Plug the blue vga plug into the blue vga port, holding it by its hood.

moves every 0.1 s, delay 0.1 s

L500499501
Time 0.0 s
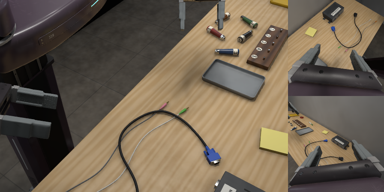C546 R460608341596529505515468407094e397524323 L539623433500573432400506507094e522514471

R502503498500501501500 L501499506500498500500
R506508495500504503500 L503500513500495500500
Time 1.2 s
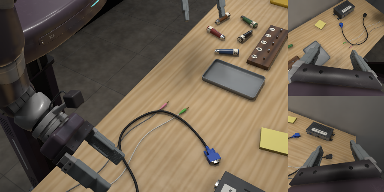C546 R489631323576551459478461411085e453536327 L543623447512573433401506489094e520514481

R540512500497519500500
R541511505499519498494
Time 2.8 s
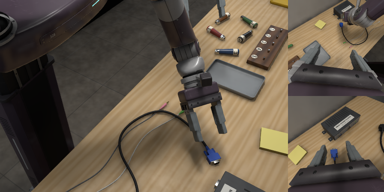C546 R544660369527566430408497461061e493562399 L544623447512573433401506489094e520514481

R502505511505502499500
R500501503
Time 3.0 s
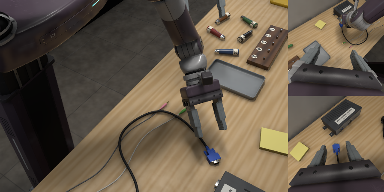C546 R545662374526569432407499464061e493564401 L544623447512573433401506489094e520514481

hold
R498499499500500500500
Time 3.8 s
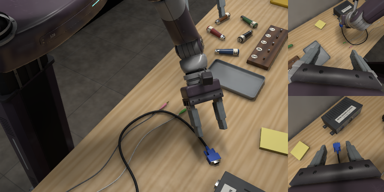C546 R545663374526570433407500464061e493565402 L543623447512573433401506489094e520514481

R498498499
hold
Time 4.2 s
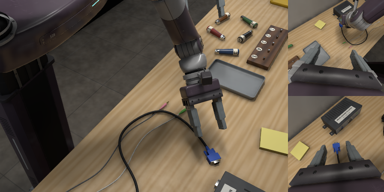C546 R544662374526570433407500464061e493564401 L543623447512573433401506489094e519514481

R504517491
R506525488498500499500
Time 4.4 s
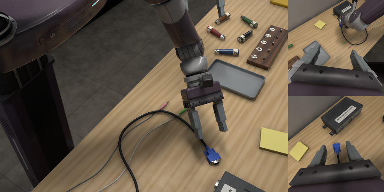C546 R545665372526569432407499464061e493566401 L543623447512573433401506489094e519514481

R508528486498500498500
R505526488
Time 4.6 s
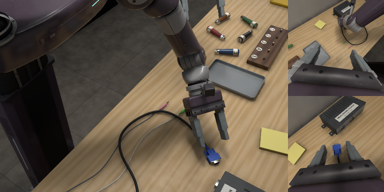C546 R547671370526568431407499464061e494573399 L543623447512573433401506489094e519514481

R503521491499499499500
R502517493
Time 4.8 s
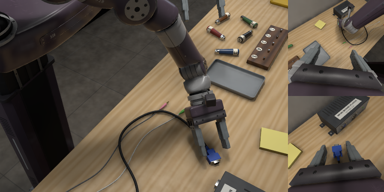C546 R548677367526567431407499464061e493581398 L543623447512573433401506489094e519514481

R501513495
R500507497
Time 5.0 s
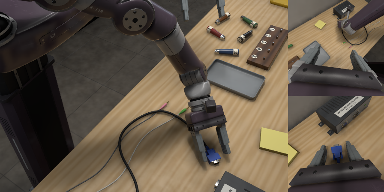C546 R549680366526567430407499464061e492586396 L543623447512573433401506489094e519514481

R499502499
hold
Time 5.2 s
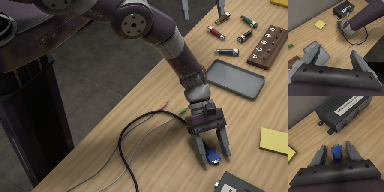C546 R549681365527567430407500464061e492589396 L543623447512573433401506489094e519514481

hold
R498499501500500500492
R498499502500500500460
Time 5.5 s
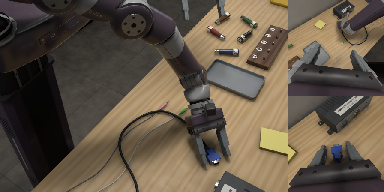C546 R549682366527567431407500464061e492589396 L543623447512573433401506489094e519514481

R498499501500500500460
R498499500500500500467
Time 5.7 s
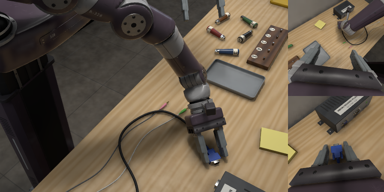C546 R549682366527567430407500464034e491589396 L543623447512573433401506489094e519514481

hold
R498498500
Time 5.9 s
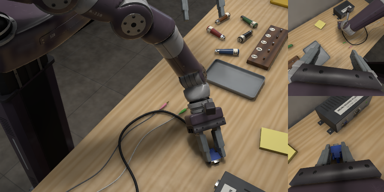C546 R549682366527567430407499464033e491589396 L543623447512573433401506489094e519514481

R498491499
R498484497500498499500
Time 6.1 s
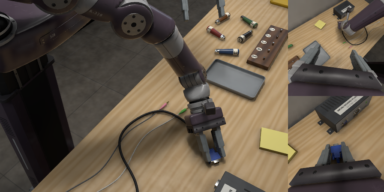C546 R549681366527567430407499464033e492589396 L543623447512573433401506489094e519514481

R496487493500494500500
R494494490500490500500
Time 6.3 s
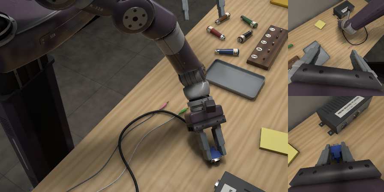C546 R549678366528566431407500462033e493584396 L543623447512573433401506489094e519514481

R493497487500488500500
R492498487500488500500
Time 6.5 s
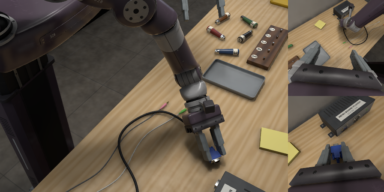C546 R548677364533566433411500455033e493579395 L543623447512573433401506489094e519514481

R492499487500488500500
R492499487500488500500
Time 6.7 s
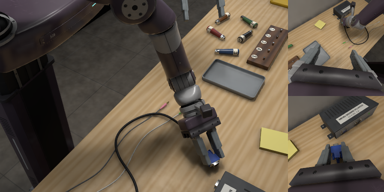C546 R546677361539567437415500447033e493576392 L543623447512573433401506489094e519514481

R492498488500488500500
R492498488499487500500
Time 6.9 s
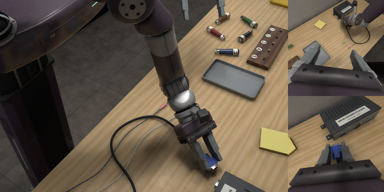C546 R545677358545567441421500439033e492574389 L543623447512573433401506489094e519514481

R493499488499487499500
R493499487500487499500
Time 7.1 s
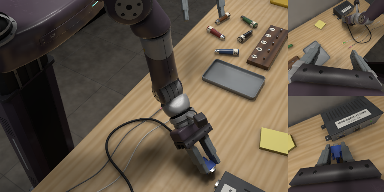C546 R543676355551566445427499432033e491573385 L543623447512573433401506489094e519514481

R493498488500488500500e488498479 Le500501500
R493498489500488500500e480500481
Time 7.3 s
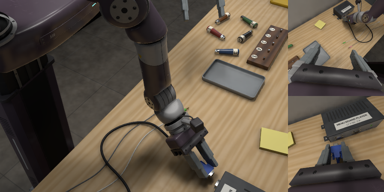C546 R542676353556566450434500425033e490572381 L543623447512573433401506489094e519514481

R494499491500491500500e481502485 Le501500500
R495499494500494500500e486502490
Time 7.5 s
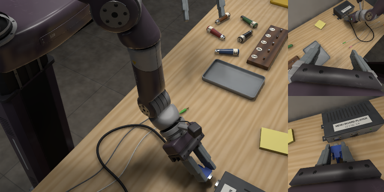C546 R541676350560566456441500419033e486572377 L543623447512573433401506489094e520514481

R496499497
R498499499500499499500
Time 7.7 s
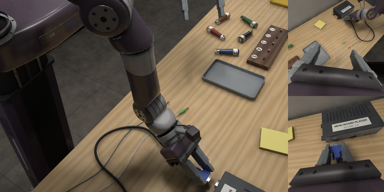C546 R540676349562566458445499417033e482572374 L543623447511573433401506489094e520514481

hold
R499499500500499500500
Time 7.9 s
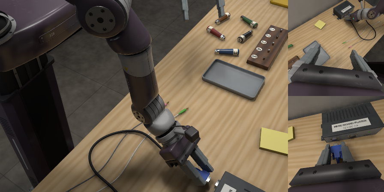C546 R540676349563566459446500416033e482572374 L543623447512573433401506489094e520514481

hold
hold
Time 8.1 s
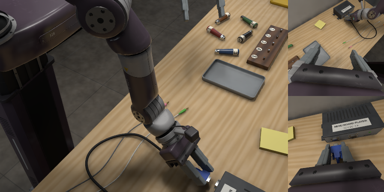C546 R540676349563566459446500416033e482572374 L543623447512573433401506489094e520514481

hold
hold
